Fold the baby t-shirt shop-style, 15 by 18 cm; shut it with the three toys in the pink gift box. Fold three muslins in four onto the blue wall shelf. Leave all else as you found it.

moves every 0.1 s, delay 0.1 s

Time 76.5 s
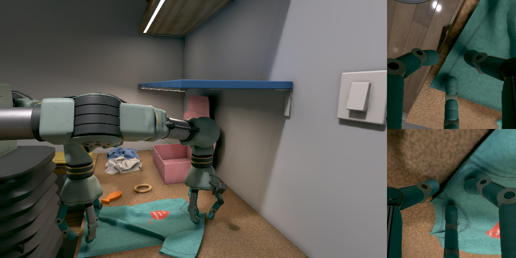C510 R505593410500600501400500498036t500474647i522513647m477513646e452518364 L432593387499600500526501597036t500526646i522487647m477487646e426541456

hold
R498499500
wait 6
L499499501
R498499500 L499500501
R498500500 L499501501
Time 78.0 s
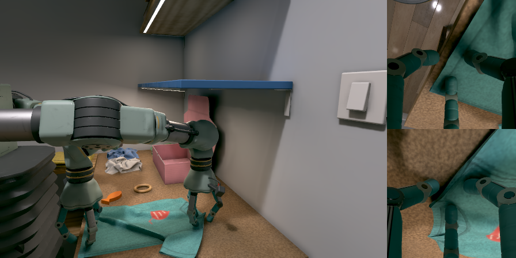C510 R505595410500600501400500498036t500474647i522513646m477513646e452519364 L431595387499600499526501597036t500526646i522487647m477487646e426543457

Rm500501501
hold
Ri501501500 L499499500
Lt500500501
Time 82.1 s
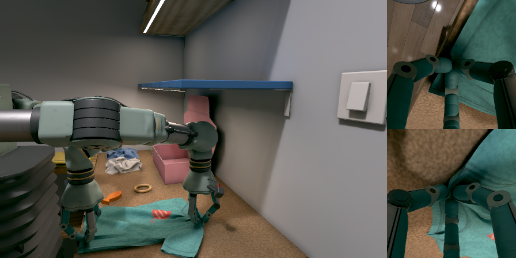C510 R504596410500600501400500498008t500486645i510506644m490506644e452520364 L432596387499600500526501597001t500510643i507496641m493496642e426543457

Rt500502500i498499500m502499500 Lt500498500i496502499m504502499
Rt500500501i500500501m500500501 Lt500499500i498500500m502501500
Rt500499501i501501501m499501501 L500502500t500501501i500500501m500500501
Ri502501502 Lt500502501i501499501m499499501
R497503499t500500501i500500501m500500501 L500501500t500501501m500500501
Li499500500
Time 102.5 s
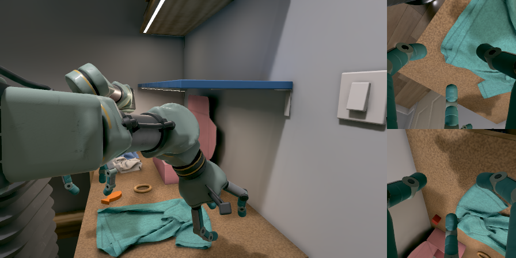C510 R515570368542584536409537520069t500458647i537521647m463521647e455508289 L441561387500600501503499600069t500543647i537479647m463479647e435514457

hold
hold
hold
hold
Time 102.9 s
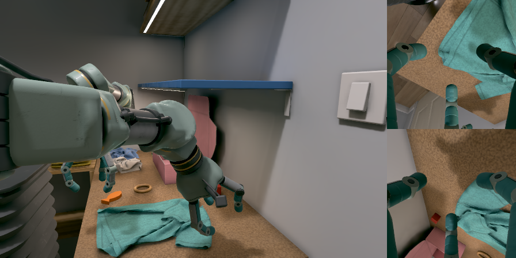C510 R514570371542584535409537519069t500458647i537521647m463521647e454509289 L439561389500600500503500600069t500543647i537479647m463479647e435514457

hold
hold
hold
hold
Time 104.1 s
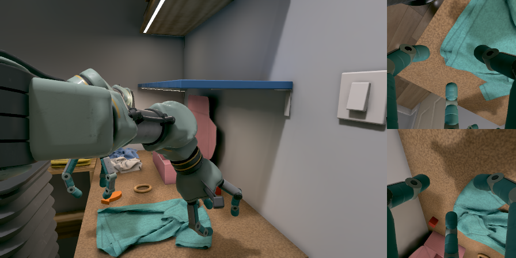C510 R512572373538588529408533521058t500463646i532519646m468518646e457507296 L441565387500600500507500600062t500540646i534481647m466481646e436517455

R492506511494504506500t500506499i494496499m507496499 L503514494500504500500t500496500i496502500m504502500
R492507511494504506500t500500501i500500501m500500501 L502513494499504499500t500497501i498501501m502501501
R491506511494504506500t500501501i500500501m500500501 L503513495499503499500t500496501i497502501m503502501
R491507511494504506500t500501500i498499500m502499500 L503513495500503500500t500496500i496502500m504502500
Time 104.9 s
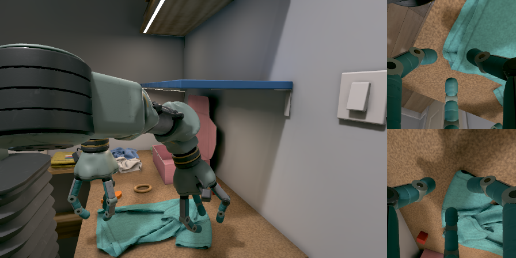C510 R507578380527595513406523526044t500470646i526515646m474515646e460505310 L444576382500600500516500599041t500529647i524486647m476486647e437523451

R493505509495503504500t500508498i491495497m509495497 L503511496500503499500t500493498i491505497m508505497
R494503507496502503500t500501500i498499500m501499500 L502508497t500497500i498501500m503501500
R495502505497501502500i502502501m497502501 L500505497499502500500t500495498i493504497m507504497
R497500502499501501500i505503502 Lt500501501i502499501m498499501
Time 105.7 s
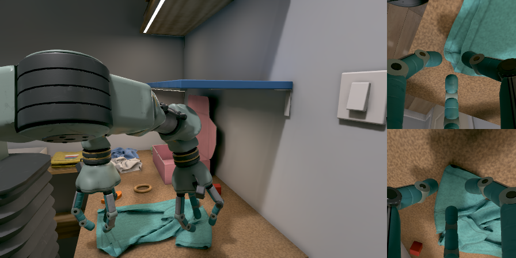C510 R504581383520598505406518530039t500473646i524514646m476514646e462505319 L446581380500600500521500598030t500523647i520489646m480489646e437526449

hold
hold
R499498502
hold
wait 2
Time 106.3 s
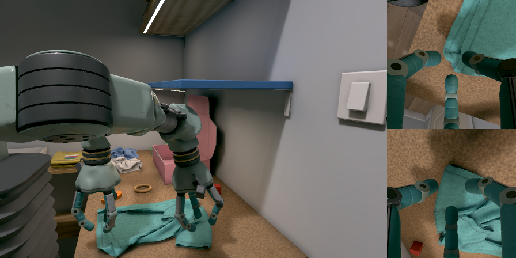C510 R504581384520598505406518530039t500473646i524514646m476514646e462505319 L446581380500600500520500598031t500523647i520488647m480488647e437526449

R498502502500500502500 L498502501t500499500i499501500
R497505503499500503500t500501500i499499500m501500500 L498505501t500495498i494504497m506503497
R497509505498500505500t500501500 L498509502t500496500i497502500m503502500
R497511506498500506500i499500500 L498512502t500495499i494503498m506503498
R497513506498500507500 L497514502t500490496i487507494m512507494
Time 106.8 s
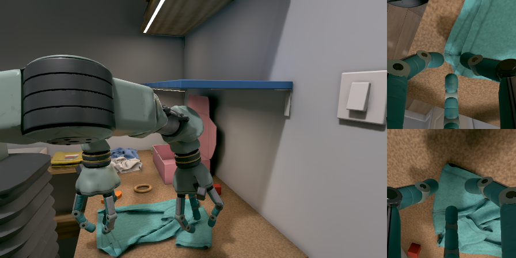C510 R503584385516599503405514529038t500473646i523513646m477514646e462508323 L445584380500600500520500598022t500519646i517491646m483490646e437528449

R496514506498500508500 L497514502t500496501i497501501m502501501
R496514507498500508500 L497513502m499500503
R496513506499500507500i500499500 L498513502t500500503i502499504m497499504
R497510505499500506500 L498511502t500499499i500501500m500500501
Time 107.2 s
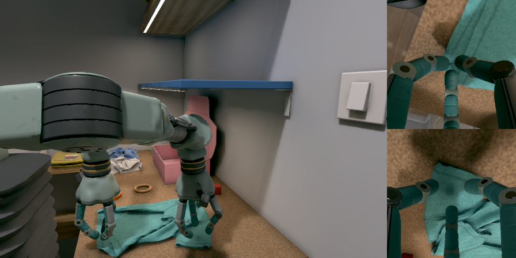C510 R502589387506600501405506529037t500474646i523514646m477514646e463511328 L445589381500600500520500598012t500514646i511493645m488493645e436531450

R497507504499500504500 L498508502t500493497i491505496m508505496
R497503503 Lt500499500i499500500m502501500
R498501501 Lt500501501i501499501
R499499500500500500500 L499499500
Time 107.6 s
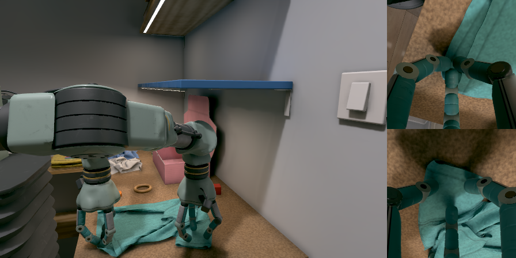C510 R501593389500600500404500529037t500474646i523513646m477514646e463514332 L444593381500600500520500598004t500510645i508495644m491495645e436534450

hold
hold
R499499500 L499500500
R499500500
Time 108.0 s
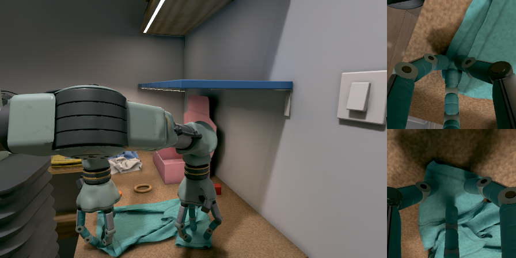C510 R501593389500600500404500529037t500474646i523513646m477514646e463514332 L444593381500600500520500598009t500513646i511493646m489494646e436534450

R498501500 L499501500
R498501500 L499501500
R498501500 L499502500
R499501500 L499501501
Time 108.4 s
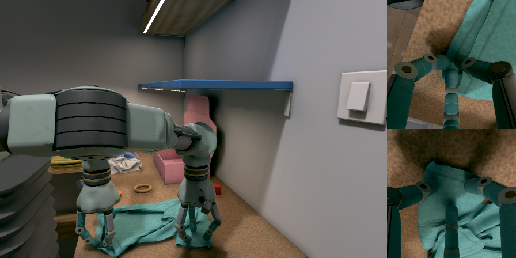C510 R501593389500600500404500529037t500474646i523513646m477514646e463515332 L444594381500600500520500598009t500513646i511493646m489494646e436535450

R499502500 L499501501
L499501501
R498501500 L499502500
R498501500 L499502500
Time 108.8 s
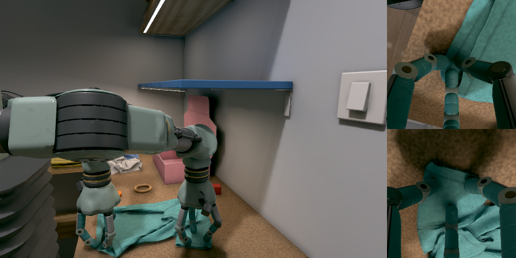C510 R502595389500600500404500529037t500474646i523513646m477514646e463516332 L444595381500600500521500598009t500513646i511493646m489494646e436535450

R499502500 L499501500
R499498500 L499499500
Ri500501500
Rm500499500 Li501500501
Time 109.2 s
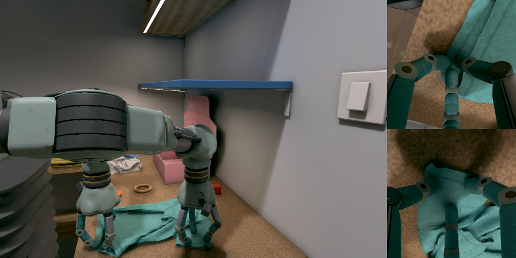C510 R502595389500600500404500529037t500474646i523513646m477514646e463516332 L444595381500600500520500598009t500513646i511494646m489494646e436535450

Lm499499501
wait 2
R499499500
R499499498 L499499499i502499501m499499500
R500500495 L498499497
R502499491 L498500494
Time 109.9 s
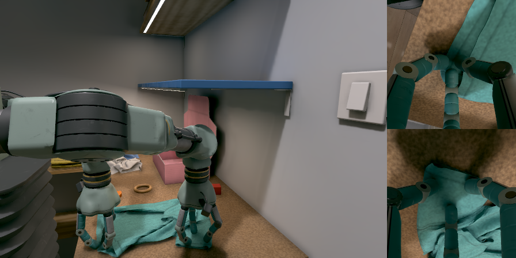C510 R502595388500600500404500529037t500474646i523513646m477513646e463516332 L444595381500600500520500598009t500513646i511494647m489494647e436535450

R504499487 L497500491
R505500484m500501500 L497500489
R505500483i500499501 L497500488
R504500483 L497500488
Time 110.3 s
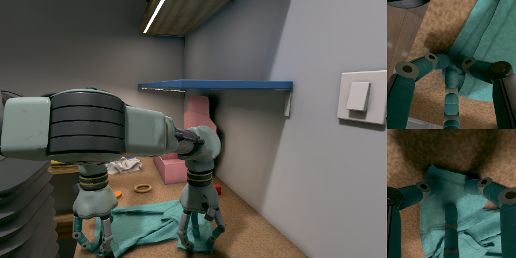C510 R503595384500600500404500529037t500474646i522514646m477513646e463516329 L444595378500600500520500598010t500513646i511495646m489494646e436536447

R505500483m501500501 L496500487i501497501
R505500483 L496500487
R505500483i502499501 L496500488
R505501482t500499501i503499501m501498500 L497500488i502497501
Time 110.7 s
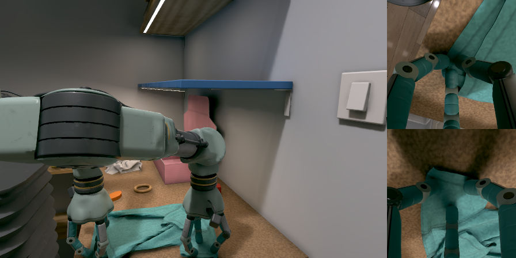C510 R506595377500600500404500529037t500474646i521513647m476515647e463515323 L443595372500600500520500598010t500513646i511494646m489494646e437536442

R505501483i503499500 L497500488i502496501
R505500483m502498499 L497500488
R505500485m502497499 L497500489
R504500488 L497500492t500500501m500499501
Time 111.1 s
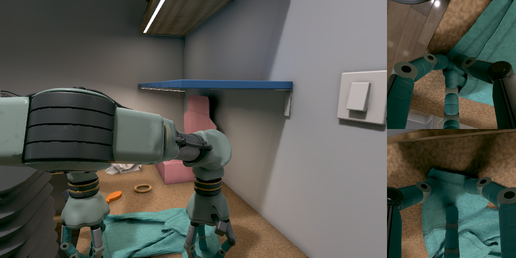C510 R508595371500600500404500529037t500474647i523513647m477514647e463515320 L442595369500600500520500598010t500513646i511493646m489494646e437536439

R502500492 L497500495
Rt500499500
L498501499i500500501
Lt500498499i499502500
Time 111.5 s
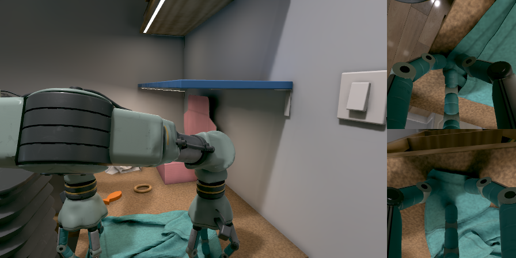C510 R509595369500600500404500529035t500474647i523513646m478512646e463515318 L442595367500600501520499598013t500515648i513491648m489493647e437536436

Rt500499500 Lt500497499
Ri502500501 Li499502499m500499500
Rm499500500 Lt500498499
L498499500
L498497500
Rm499500500 L498492500t500502500i502499500m497497500
R499500500 L499486500t500501500i501500500m499498500
L499481501t500506500i504498500m496498500
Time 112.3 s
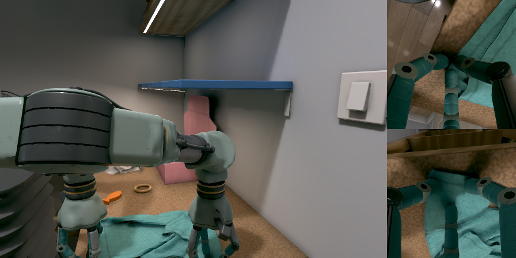C510 R509595368500600500404500529036t500474646i523513647m478513646e463515318 L441593366500600500520500598012t500513646i512493647m488492647e438535436

Rm499501500 L499480501t500502500i501500500m499500500
Rt500499500i502500500 L500481503499499499500t500506500i505497500m495498500
L503482506499498498500t500502500i501499500m499500500
L507484512498494496500t500506500i506496500m494497500
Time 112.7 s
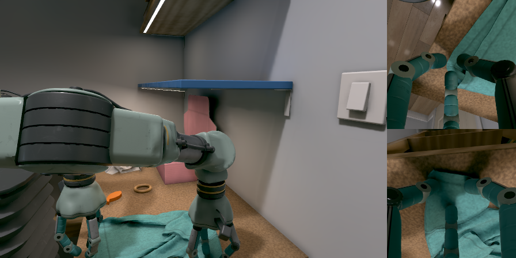C510 R509595368500600500404500529036t500474646i522513647m477513646e463515318 L442587367500600500520500598017t500517646i514492647m485491647e438531437

L511485519497491493500t500502500i502499500m498499500
L515486525495488491500t500506500i506497500m494497500
Rt500499501 L519487529495486491500t500502500i502499500m499499500
Ri502500501m500500501 L521488532494484491500t500506500i505497500m495497500
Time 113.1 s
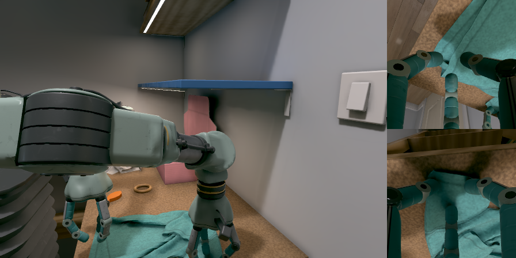C510 R509595368500600500404500529037t500474646i523513646m477513646e463515318 L446582373509600496510503599027t500522646i518489647m481489647e438528445

L523490533494483492500t500501500i501499500m499500500
L523493532494483493500t500504500i504498500m496498500
L523495530495484496500
L522497527495486498500
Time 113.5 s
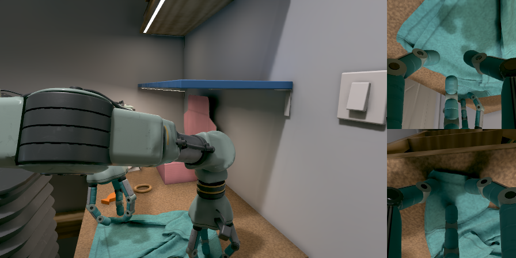C510 R509595368500600500404500529036t500474647i523513647m478513647e463515318 L455578385520598492489511599035t500526646i522487647m478487647e435529458

L521498525496487499500
Rm499501500 L521500523497487500500
L522502523497487501500
Ri502499501 L523504522497488502500
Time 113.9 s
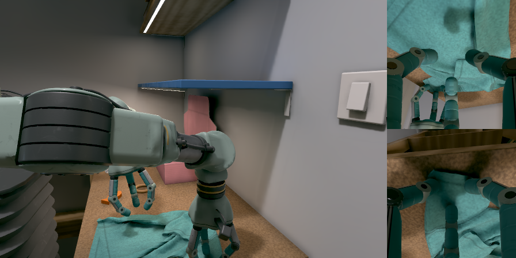C510 R509595368500600500404500529036t500474647i523513647m478513647e463515318 L464578395523597490471516594040t500528646i524486647m476486647e432531467

L523505522497488502500
L522506520497489503500
L520506519497489503500
L516505514498492502500
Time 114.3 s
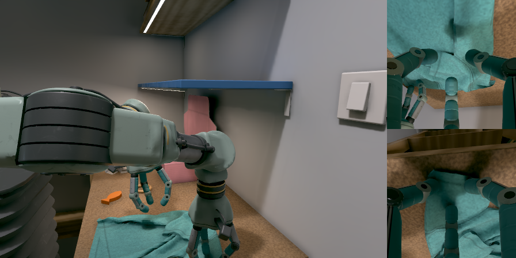C510 R509595368500600500404500529036t500474647i523513647m477513647e463515318 L473580403522597490456519588040t500528646i524486647m476486647e430534471

L510503510499494501500
Rm499500500 L505502505
Rt500499500
Ri502500500
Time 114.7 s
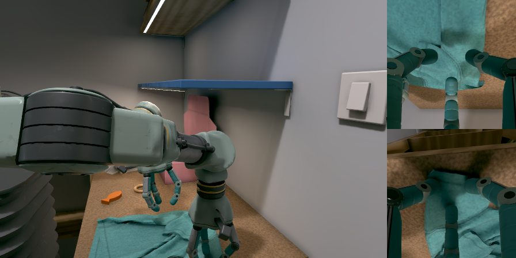C510 R509595368500600500404500529036t500474647i523513647m477513647e463515318 L478582407520597490448520583040t500528646i524486647m476486647e429535472

L499499500500500500500
hold
Rm499501501 L500499499
L502499497501500501500
L506499494501500502500t500499500i498501500m502501500
L511501489502500504500i499500500m501500500
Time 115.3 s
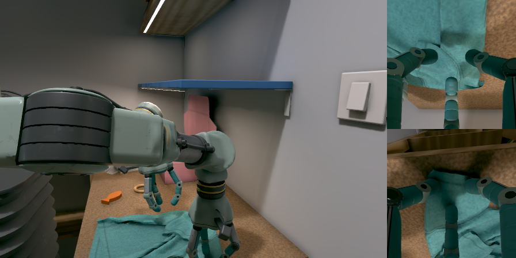C510 R509595368500600500404500529037t500474647i523513646m477513647e463515318 L479582407520598490448519583040t500528646i524486647m476486647e429535471

L514503486503500505500i498501500m502501500
Rm498501500 L516505484504500506500t500499500i499500500m500500499
Ri501500501 L516506485503500506500i499501500m502501500
L514508486503500506500t500499500m500501500
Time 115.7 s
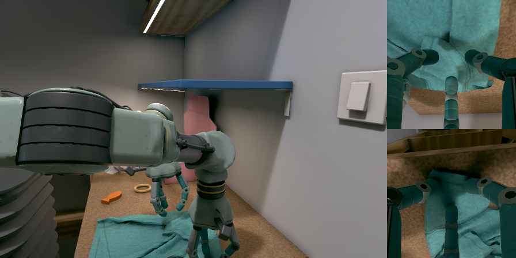C510 R509595368500600500404500529037t500474647i523513646m477513647e463515318 L484583402513599494447513584037t500527646i523487647m477487647e433533462

L513509488503500505500
Rm499500501 L512511489503500505500t500496499i495503498m505503498
L510512490502500505500t500499500i499500500m501500500
L507511492502500505500
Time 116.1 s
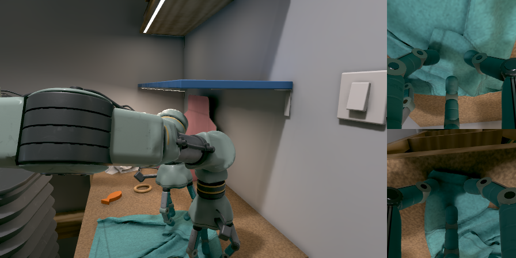C510 R509595368500600500404500529037t500474647i523513647m477513647e463515318 L490588397504600498446504584032t500525646i520489646m479489646e437532446

L504508495
Ri502499500
Rm499500500 L500500500
L499499501500500500500
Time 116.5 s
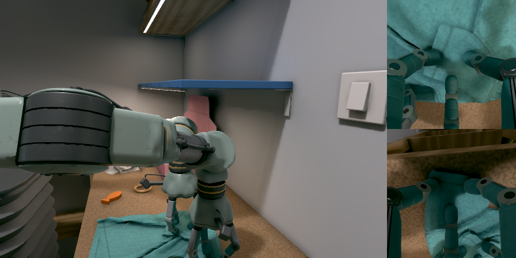C510 R509595368500600500404500529037t500474647i523513647m477513647e463515318 L491591395500600500446501584033t500525646i521488646m479488647e438532441

hold
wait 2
L499499500
L499500500
L499502500
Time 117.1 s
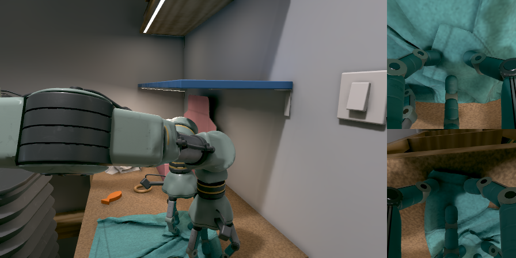C510 R509595368500600500404500529037t500474647i523513646m477513647e463515318 L492591395500600500446500584033t500525646i521488646m479488647e438532441

Ri501500501 L498502501
L498502501
L499501501
Rm500499500 L499502500
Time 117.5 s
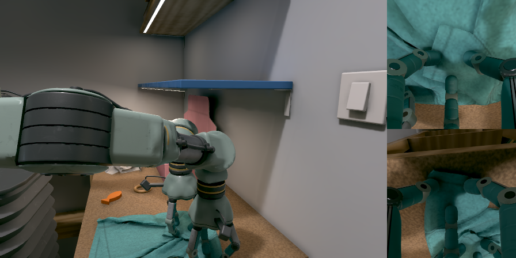C510 R509595368500600500404500529037t500474647i523513647m477513647e463515318 L492592395500600500446500584033t500525646i521488646m479488647e438533441

L499502500
L498502501
L498502501
L498502501i501500500
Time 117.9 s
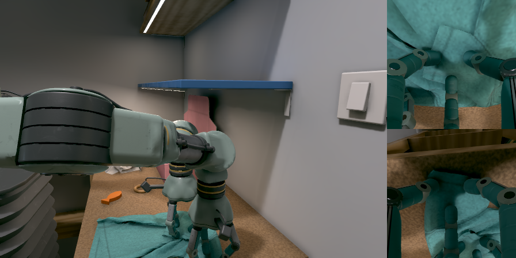C510 R509595368500600500404500529037t500474647i523513647m477513647e463515318 L492594395500600500446500584033t500525646i521488646m479488647e437533441

L499502500
Rm500500501 L499502500m499499500
Ri502500500 L498503501
R499499500 L499499501i502499501
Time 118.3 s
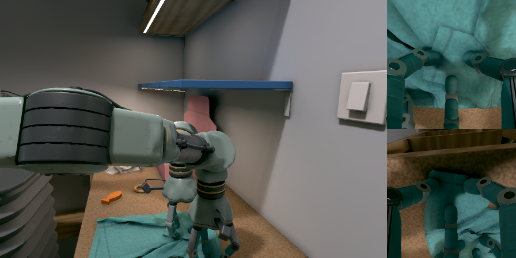C510 R509595368500600500404500529037t500474647i523513647m477513647e463515318 L492594395500600499446501584033t500525646i521488646m479488646e437534441

hold
Rm500500499 Li502499501
Rm500500499 Lt500501501m499499501
hold
Lm498499501
L498499501
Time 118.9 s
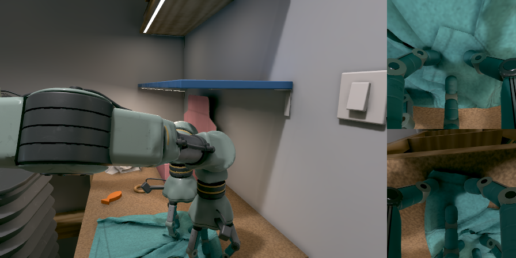C510 R509595368500600500404500529037t500473647i523513646m477513646e463515318 L492594395500600499446501584035t500525647i522488646m478487647e437534441

Ri501500500 L498500501i502498501
hold
Rt500500501 L498501501
Lt500499500i501499501m500501500
Ri500500501 Lt500495498i495503498m506503498
Rt500500499 Lt500491497i491506497m511506496
L499501500t500490496i488507495m512507494
Li492505497m508505497
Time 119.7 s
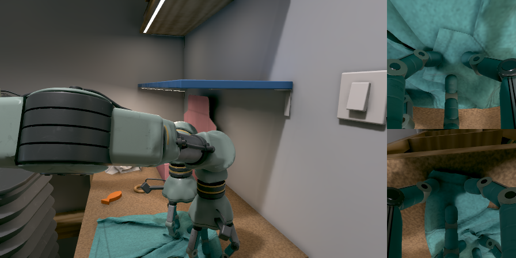C510 R509595368500600500404500529037t500474647i523513647m477513646e463515318 L492594395500600499446501584026t500521645i518489645m482489645e437534441

L498500500t500498500i497501500m502502500
L498500501t500501502i502499502m498499502
Ri501499500 L498501501t500502502i503498502m497498502
hold
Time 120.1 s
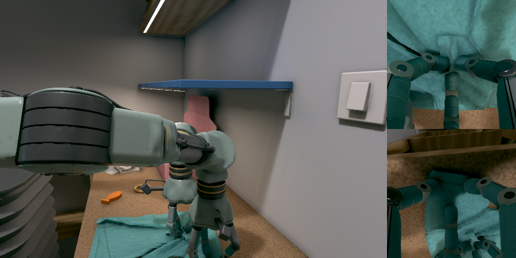C510 R509595368500600500404500529036t500474646i523513647m477513646e463515318 L492595395500600500446501584013t500515644i512493644m487493644e437534441

L499502501i503498502m498499502
Lt500503502i504498502m497499502
L498501501m497498502
R499499501
Lt500504502m496498502
Li504498503
hold
Lt500502502i502499503m498499502
Lt500499500i499500500m502501500
L499501501t500495498i495503498m507504497
Ri500500499 Lt500494498i494503497m507505497
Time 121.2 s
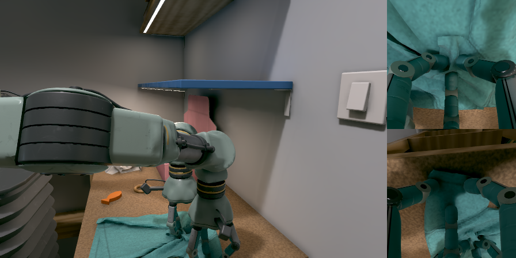C510 R509595368500600500404500529037t500474646i523513647m477513646e463515318 L492595395500600500446501584013t500515645i512493645m487492645e437534441

Li494503497m507504497
Lt500493497i491505495m509505495
Lt500491496i489506494m511507494
Rm501500500 L498501501t500488494i485508491m515509490
Rt500503499i496498499m505497498 Lt500486492i483509489m518510488
Rt500506498i493496498m508495497 Lt500483490i479512485m522512484
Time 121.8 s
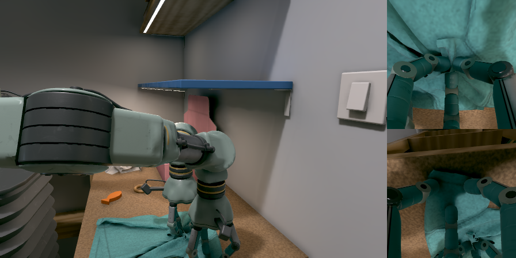C510 R509595368500600500404500529036t500474646i523513646m477513646e463515318 L492595395500600500446500584005t500511644i509495643m491495644e437534441

Lm522513483
Rm504498499 Lt500483489i478512484
Rt500500501i499500501m500500501
Ri501501501m498501501
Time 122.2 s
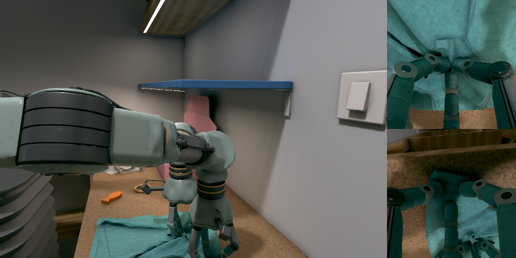C510 R509595368500600500404500529023t500479645i517510645m484509644e463515318 L492595395500600500446500584004t500510644i509496643m491495643e437534441

Rt500499501i502501501m498501501
Rm498501501
Rt500499501i502501501
hold
Rm499501501
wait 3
L498498501500500499500
L498495502500500498500
L497490503501500496500
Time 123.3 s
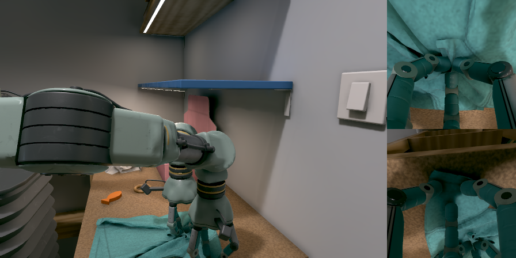C510 R509595368500600500404500529027t500478646i519511646m482511646e463515318 L492595395501600500446501584003t500510644i509496643m491495643e437534441

L497484505501501494500
L496480507502501492500
L496479509502502491500
L496480511503502491500
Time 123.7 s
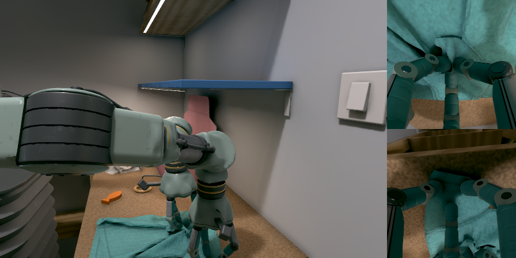C510 R509595368500600500404500529027t500478646i519511646m482511646e463515318 L491590396508600501447503585003t500510644i508496643m491495643e437532446

L496482512503502491500t500483490
L495483514505502491500
L495484516506502491500
L495485518508502491500
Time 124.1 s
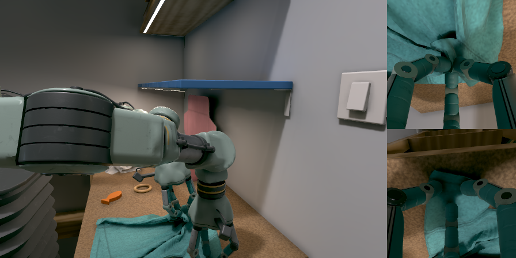C510 R509595368500600500404500529027t500478646i519511646m482511646e463515318 L490583401520598505450506586003t500510644i508496643m492495643e436528454

L494487519508502492500
L494489521508502493500
L495491522507502495500
L496494523505502497500
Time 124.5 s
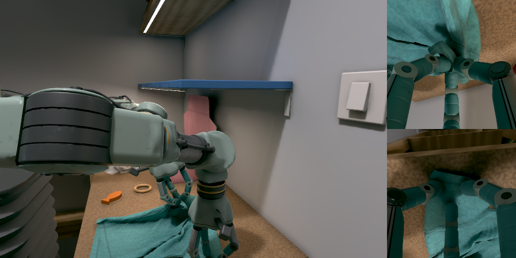C510 R509595368500600500404500529027t500478646i519511646m482511646e463515318 L489579408531594514453502588003t500510644i508496643m492495643e435523460

L496497522503503499500
L496499522
L497500523501502500500
L497501523500502500500
